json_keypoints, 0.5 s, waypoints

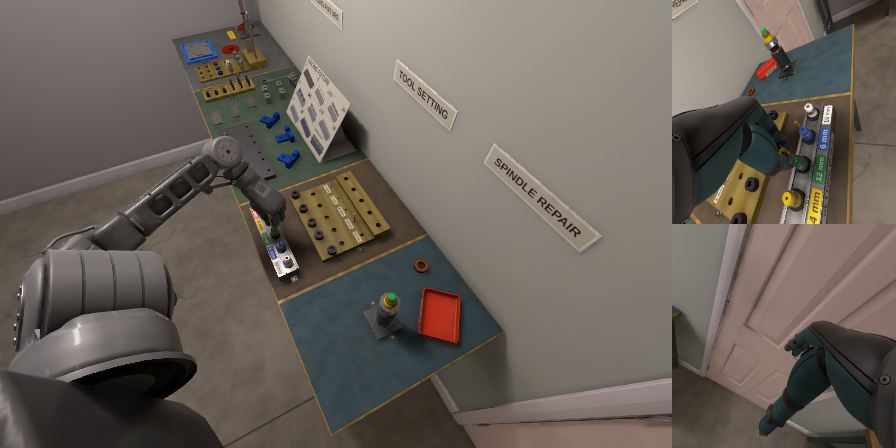R 344 -400 484, 0 0 -100, 100 0 0, 96, tips 15 -12 123, 21 106 124, 4 106 125, -13 107 122. L 248 560 96, 0 0 -100, -61 79 0, 0, tips 15 -35 125, 16 -56 126, 6 -44 69, -10 -42 61. Base. Head 63 56. Camera 192 63 783, 25 50 -83, 89 -45 0
{"right": {"points": [344.5, -400.4, 604.4, 286.4, -400.4, 484.5, 402.4, -400.3, 484.4], "thumb": [15.0, -12.0, 123.1], "index": [21.1, 105.6, 124.2], "middle": [3.9, 106.3, 125.3], "ring": [-12.6, 106.7, 121.6]}, "left": {"points": [247.7, 560.1, 215.9, 242.0, 568.1, 95.9, 254.2, 552.3, 95.9], "thumb": [15.2, -35.4, 124.5], "index": [16.3, -55.9, 125.8], "middle": [6.2, -43.5, 68.7], "ring": [-10.0, -41.5, 60.7]}, "base": [0.0, 0.0, 0.000], "head": [1.104, 0.976]}

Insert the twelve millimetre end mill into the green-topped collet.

{"right": {"points": [344.6, -400.4, 604.7, 286.5, -400.4, 484.8, 402.5, -400.3, 484.6]}, "left": {"points": [247.2, 559.8, 203.3, 241.6, 567.9, 83.3, 253.8, 552.0, 83.3], "thumb": [15.1, -39.2, 123.3], "index": [17.1, -50.8, 123.8], "middle": [6.2, -43.5, 69.1], "ring": [-10.0, -41.6, 60.6]}}
